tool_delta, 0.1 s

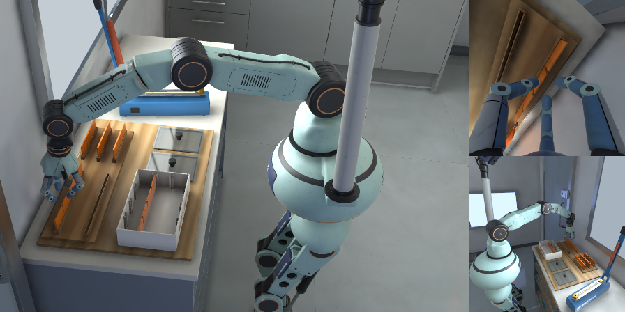R -404 1080 1115, -10 99 0, -99 -10 7, 32, tips 0 -24 146, 21 12 147, -21 12 146. Base. Camera 1184, 4 64 77, 100 -7 0

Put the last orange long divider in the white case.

R500499506500500500496t500500500i497498499m503499499 B500500500
